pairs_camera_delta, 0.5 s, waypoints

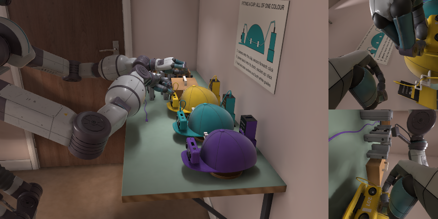R 48 -92 1402, 85 41 32, -10 -48 87, 0, tips 24 43 133, 27 71 136, 9 56 79. L 118 -199 1474, 92 28 28, -36 30 88, 0, tips 23 -50 132, 29 -66 135, 9 -55 85. Base. Camera 573, 0 -92 -39

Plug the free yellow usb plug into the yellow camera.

R: position x=+0 y=+0 z=+0 rotation rx=-0.2 ry=-0.1 rz=+0.0 grip=+8 thumb thumb_x=+1 thumb_y=-6 thumb_z=+1 index index_x=-1 index_y=+4 index_z=+0 middle middle_x=+0 middle_y=+0 middle_z=+0 | L: position x=+0 y=-1 z=+0 rotation rx=-0.2 ry=+0.0 rz=+0.3 thumb thumb_x=+1 thumb_y=-2 thumb_z=+0 index index_x=+0 index_y=+2 index_z=+0 middle middle_x=+0 middle_y=+0 middle_z=+0 | base forward=+0 left=+0 turn_left=+0.0
